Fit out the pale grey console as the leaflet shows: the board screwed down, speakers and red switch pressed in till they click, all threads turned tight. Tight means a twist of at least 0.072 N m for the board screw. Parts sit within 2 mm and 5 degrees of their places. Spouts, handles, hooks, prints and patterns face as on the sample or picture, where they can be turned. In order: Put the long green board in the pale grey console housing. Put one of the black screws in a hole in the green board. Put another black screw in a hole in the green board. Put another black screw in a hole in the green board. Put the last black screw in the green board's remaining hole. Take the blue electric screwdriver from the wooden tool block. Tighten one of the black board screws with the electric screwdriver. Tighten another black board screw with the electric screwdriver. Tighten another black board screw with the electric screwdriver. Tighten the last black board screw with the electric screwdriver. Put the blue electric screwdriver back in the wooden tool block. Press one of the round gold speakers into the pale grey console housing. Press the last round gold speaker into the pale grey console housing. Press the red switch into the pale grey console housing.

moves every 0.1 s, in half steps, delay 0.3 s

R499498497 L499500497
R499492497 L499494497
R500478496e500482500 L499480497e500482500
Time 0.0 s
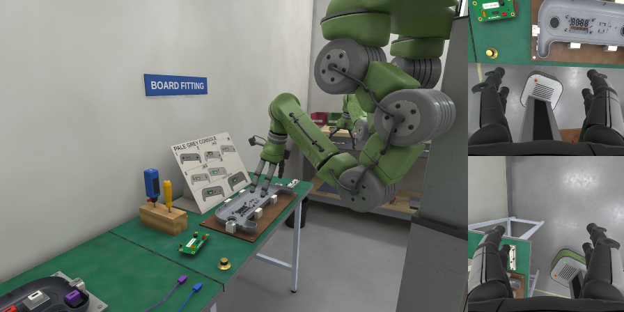C514 R650572610492598521591515461126t518426647i518574647m482574647r482426647e648541526 L528572451485597521549489586126t518574647i518426647m482426647r482574647e575550384

R502460496e500464500 L502464496e500464500
R502448496e500452500 L502450496e500454500
R500448496e499452502 L500448496e499452502
R499450497e499454502 L499452497e499454502
R499462497e500460500 L499464497e500462500
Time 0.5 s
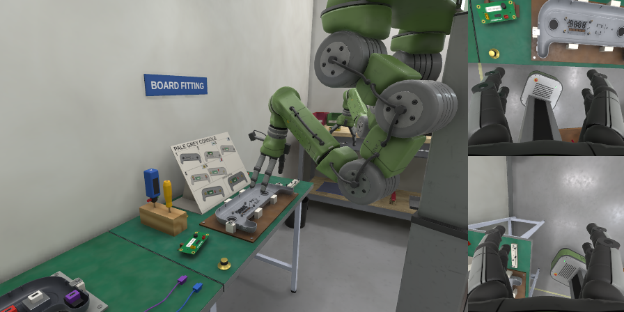C514 R650567610492598521591515461126t518426647i518574647m482574647r482426647e648537527 L528566451485597520549489586126t518574647i518426647m482426647r482574647e575546384

R499480497e499474497 L501482498e501478498
hold
L499500497
hold
hold
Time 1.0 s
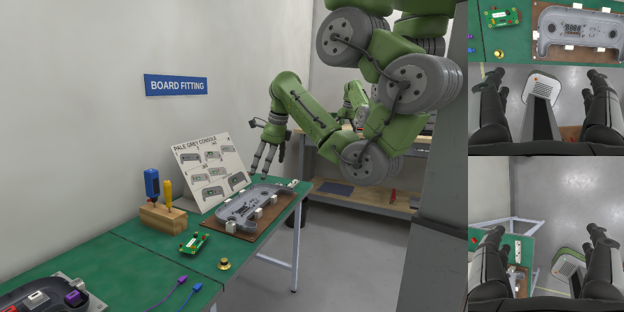C514 R650558610492598520591515461126t518426647i518574647m482574647r482426647e648527526 L528557451486597520549489586126t518574647i518426647m482426647r482574647e575536384

hold
B504498504
B513494511
B524489521
B534485530
B543482537
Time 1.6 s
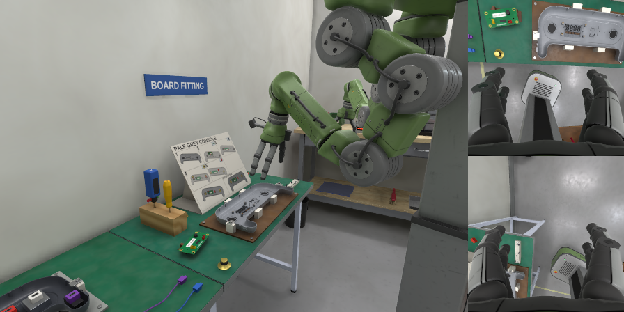C514 R650558610492598521591516461126t518426647i518574647m482574647r482426647e647527527 L528557451485597521549489586126t518574647i518426647m482426647r482574647e575536384

B550479543
B554478546
B555478548
B555478547
B551479545
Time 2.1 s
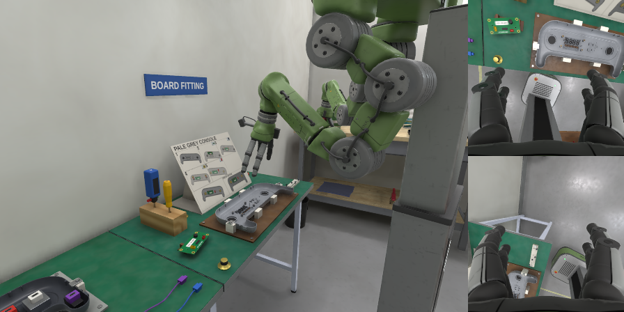C514 R622558632490598520595516472126t518426647i518574647m482574647r482426647e628527549 L518557460483597519539489591126t518574647i518426647m482426647r482574647e572536399

B546481540
B538484534
B529487526
B519492517
hold
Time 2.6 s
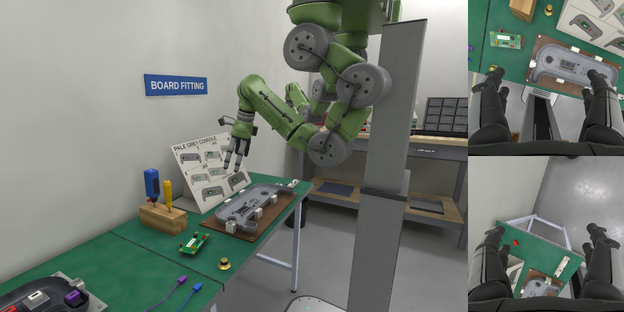C514 R575558658487598517598515488126t518426647i518574647m482574647r482426647e596527577 L501557472480597516523489597126t518574647i518426647m482426647r482574647e566536420

hold
hold
B501500501
hold
hold
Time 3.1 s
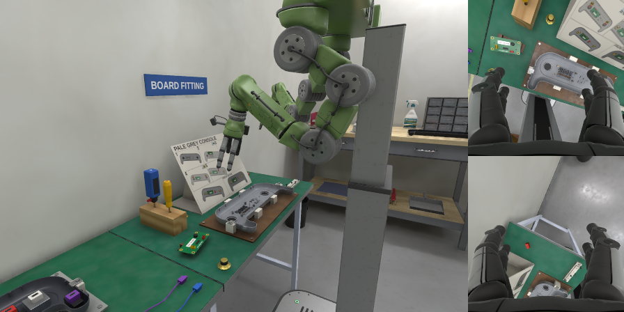C514 R559558665486598517599515493126t518426647i518574647m482574647r482426647e584527584 L496557475480597514518489598126t518574647i518426647m482426647r482574647e563535426

hold
hold
hold
hold
hold
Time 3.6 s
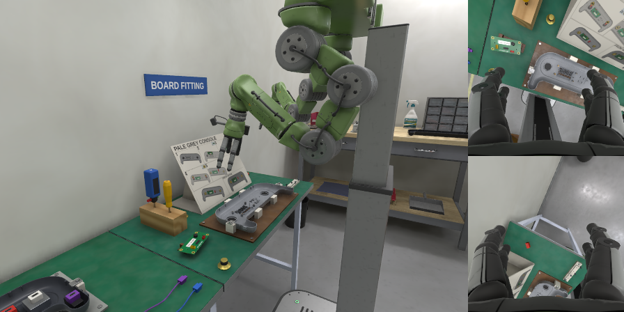C514 R558558665486598517599515493126t518426647i518574647m482574647r482426647e584527585 L495557475480597514518489598126t518574647i518426647m482426647r482574647e562536426

hold
Rt500505500i500495500m500495500r500505500 L498510499500498500500t500494500i500506500m500506500r500494500
Rt500511500i500489500m500489500r500511500 L498520499501496498500t500489500i500511500m500511500r500489500
Rt500511500i500489500m500489500r500511500 L496532494503486497500t500489500i500512500m500512500r500488500
Rt500509499i500489499m500489499r500511499 L494540489506472496500t500491500i500511500m500511500r500489500
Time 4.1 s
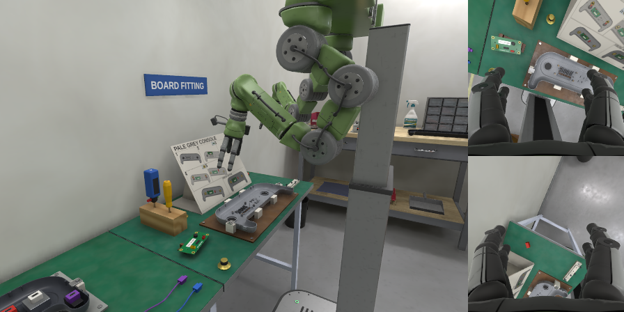C514 R559558664486598517599515493126t518426647i518574647m482574647r482426647e584527585 L496557474479597515518489598126t518574647i518426647m482426647r482574647e562536426

Rt500506500i500489500m500489500r500511500 L490544484508452493500t500494500i500511500m500511500r500489500
Rt500505500i500489500m500489500r500511500 L487544481510434487500t500495500i500511500m500511500r500489500
Rt500506500i500488500m500488500r500512500 L483540479513426486500t500495500i500511500m500511500r500489500
Rt500507500i500489498m500489498r500511498 L482532481512426488500t500493500i500511500m500511500r500489500
Rt500508500i500489493m500489493r500511493 L482526481509426489500t500492500i500511500m500511500r500489500
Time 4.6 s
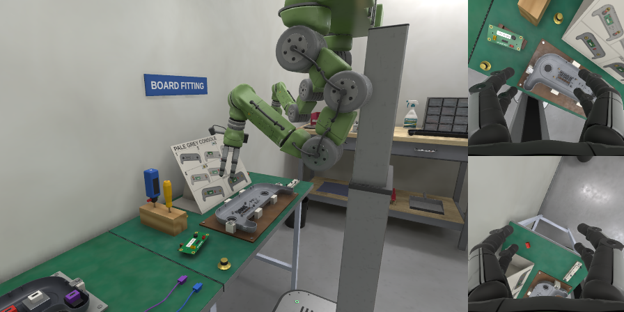C514 R559558664486598517599515493100t518441647i518557647m482557647r482443647e584527585 L494566473480597514497485599100t518559647i518443647m482443647r482557647e563541426

Rt500508500i500488487m500488487r500512487 L483522479509426489500t500491500i500512500m500512500r500488500
Rt500509497i500488486m500488486r500512486 L483520479509428489500t500491500i500511500m500511500r500489500
Rt500509493i500489491m500489491r500511491 L483518479509428489500t500491500i500505500m500505500r500495500
Rt500509490i500490496m500490496r500510496 L483518479509428489500t500492500i500504500m500504500r500496500
Rt500511487i500490499m500490499r500510499 L483516479509428489500t500494500i500501500m500501500r500499500
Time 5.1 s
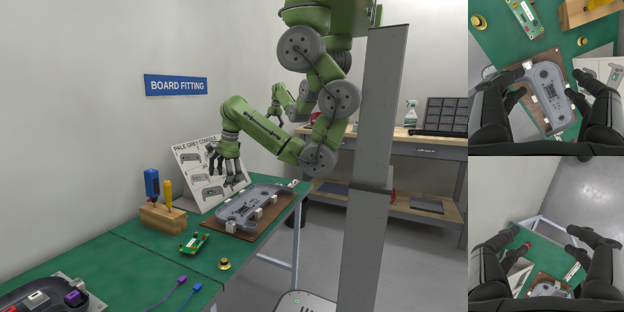C514 R559558665486598517599515493070t518452647i518538640m482538640r482462640e584527585 L490574468483598511435480573072t518548647i518460647m482460647r482540647e562546429

Rt500511491i500488500m500488500r500512500 L483516479507428490500t500492499i500515497m500515497r500485497
Rt500509495i500490500m500490500r500510500 L483514479507428490500t500498500i500501500m500501500r500499500
Rt500506499i500495500m500495500r500505500 L482514481507426490500t500495499i500504499m500504499r500496499
Rt500505500i500497500m500497500r500503500 L483514479506426492500t500499500i500494501m500494501r500506501
Rt500506500i500498500m500498500r500502500 L485514480506428492500
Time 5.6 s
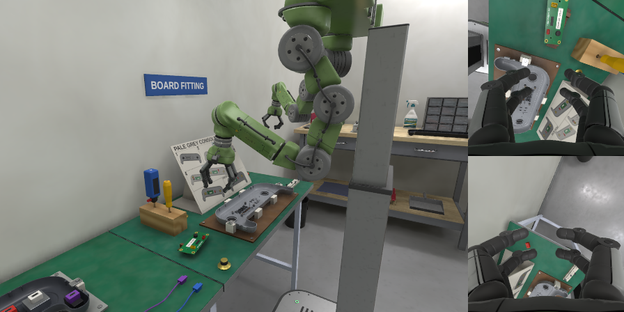C514 R559558664486598517599515493036t518469632i518521631m482521631r482479631e584527585 L485579463486599509403485516050t518535647i518469646m482469646r482531646e559549432

Rt500507500 L483514479506428492500
Rt500507500 L483514479506428492500
Rt500506500 L483514479506426492500
Rt500502499i500497499m500497499r500503499 L483514479505426494500
Rt500504497i500493496m500493496r500507496 L482514481503426493500
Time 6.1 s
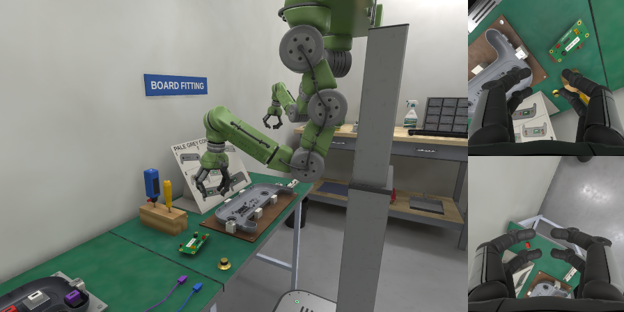C514 R559558664486598517599515493019t518479631i518514631m482514631r482486631e584527585 L480583459489599507413494452048t518533646i518468647m482468647r482532647e555552435

Rt500502500i500501500m500501500r500499500 L483514479503428493500
Ri500503501m500503501r500497501 L483514479503428493500
L483516479503426493500
L483516479502426495500
L481516478502426495500
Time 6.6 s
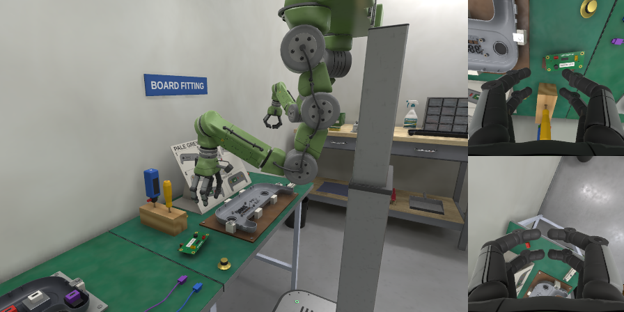C514 R559558664486598517599515493008t518486629i518510629m482510629r482490629e584527585 L476587454492600505461501408049t518533646i518468647m482468647r482532647e551553436

L481518478501426494500
L483520479500426496500
L483522479500426496500
L483526479502426496500
L481530478500424496500
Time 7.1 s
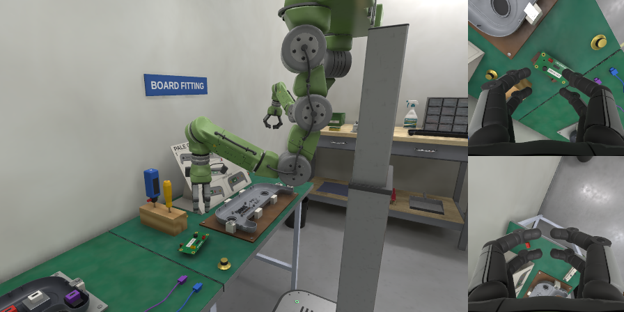C514 R559558664486598517599515493012t518486631i518514630m482514630r482486630e584527585 L471591449496600503528504404049t518533646i518468647m482468647r482532647e545555437

L482538476500424496500
L484544477499428497500
L488550483499444497500
L492546490498462499500
L497536492500480500500
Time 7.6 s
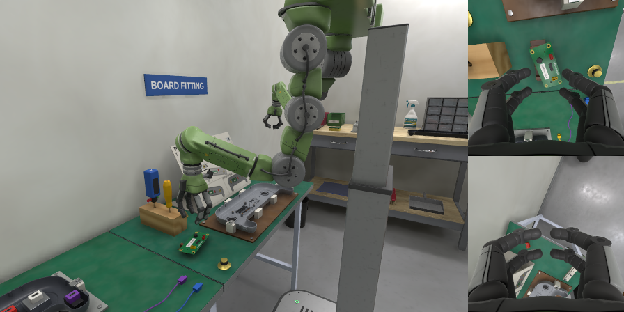C514 R559558664486598517599515493012t518486631i518514630m482514630r482486630e584527585 L466599444499600501582501443049t518533646i518468647m482468647r482532647e541556437

L500526496499490502500
L501514498
hold
hold
hold
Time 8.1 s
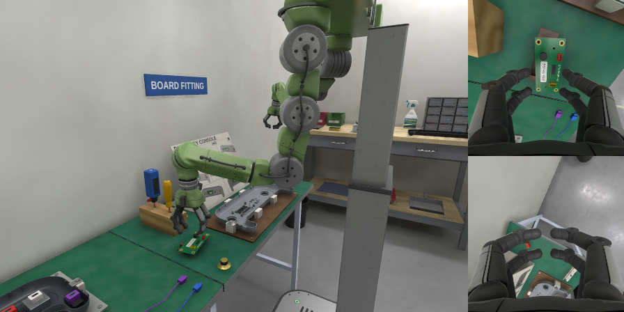C514 R559558664486598517599515493012t518486631i518514630m482514630r482486630e584527585 L464610441501600500596499471049t518533646i518468647m482468647r482532647e540556437

hold
hold
R502496496 L502498496
R502496495
R502496495
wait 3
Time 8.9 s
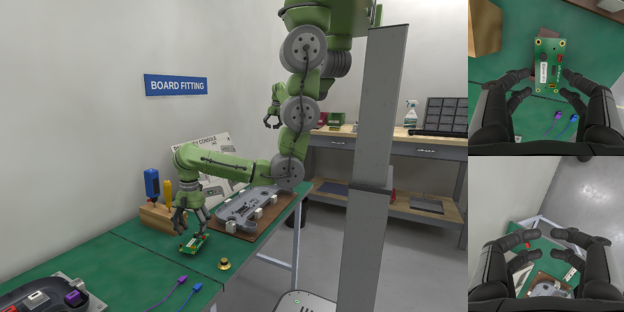C514 R559558664486598517599515493012t518486631i518514630m482514630r482486630e584527585 L465610441500600500596500472049t518533646i518468647m482468647r482532647e541556437

hold
hold
L502500496
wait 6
L501504498
L504510500502502501500
L506516501
L507522499500504500500
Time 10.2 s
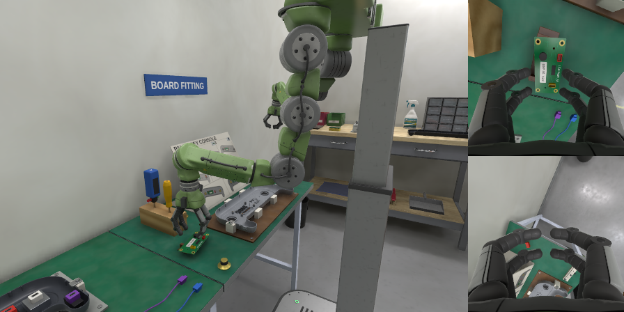C514 R559558664486598517599515493012t518486631i518514630m482514630r482486630e584527585 L465611441500600500596500471049t518533646i518468647m482468647r482532647e541556437

L504526500
L503528499
L501524498
L501518498
L501510498
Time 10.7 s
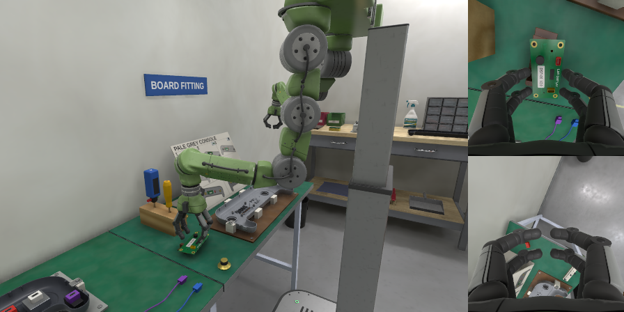C514 R559558664486598517599515493012t518486631i518514630m482514630r482486630e584527585 L466615442500600500595500469049t518533646i518468647m482468647r482532647e542557437

L503506497
hold
hold
hold
Lt500497500i500503500m500502500r500497500
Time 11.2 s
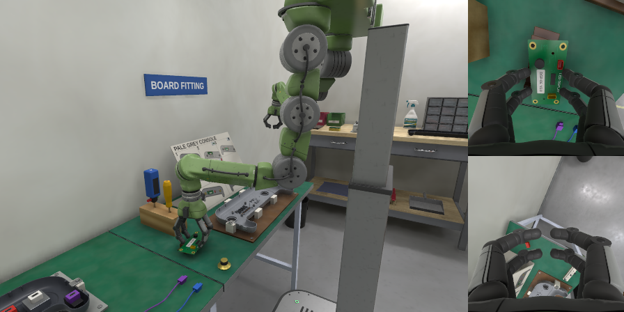C514 R559558664486598517599515493012t518486631i518514630m482514630r482486630e584527585 L466619442500600500595500469049t518533646i518468647m482468646r482532647e543557437

Lt500495500i500505500m500505500r500495500
Li500505500r500495500
Lt500495500i500505500r500495500
Lt500499500i500506500m500505500r500499500
L501504498t500501500
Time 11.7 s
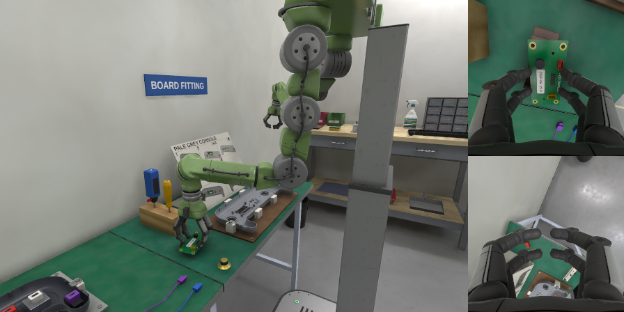C514 R559558664486598517599515493012t518486631i518514630m482514630r482486630e584527585 L466619442500600500595500469044t518530647i518469647m482469646r482530647e543557437

Lt500498499i500504499m500502500r500497499
Lt500492498i500509497m500508498r500489497
Lt500488497i500514496m500514496r500483496
Lt500487497i500517495m500517495r500480495
hold
hold
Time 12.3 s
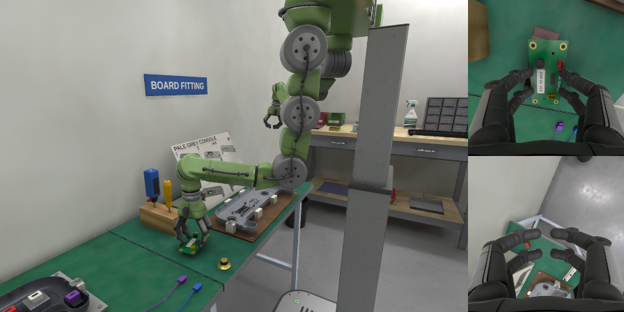C514 R559558664486598517599515493012t518486631i518514630m482514630r482486630e584527585 L466619442500600500595500469040t518528646i518472647m482471646r482530647e543557437

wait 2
L502500496
L502496496
L501482498
L502468501500504500500
L508456510500518500500
L515452520500534500500
L523454532501552498500
L527462541501566498500
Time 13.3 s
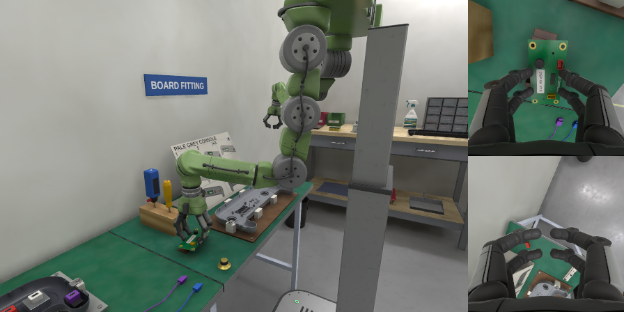C514 R559558664486598517599515493012t518486631i518514630m482514630r482486630e584527585 L466615442500600500594500467040t518527647i518472647m482471647r482530647e543557437

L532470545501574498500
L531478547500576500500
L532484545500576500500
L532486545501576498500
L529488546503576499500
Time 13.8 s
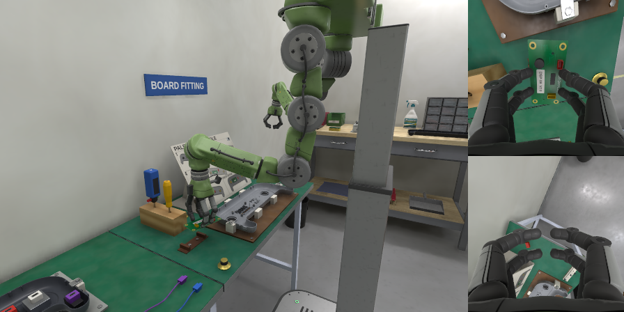C514 R559558664486598517599515493012t518486631i518514630m482514630r482486630e584527585 L473605452500600499564499423040t518527647i518472647m482471647r482530647e546556437

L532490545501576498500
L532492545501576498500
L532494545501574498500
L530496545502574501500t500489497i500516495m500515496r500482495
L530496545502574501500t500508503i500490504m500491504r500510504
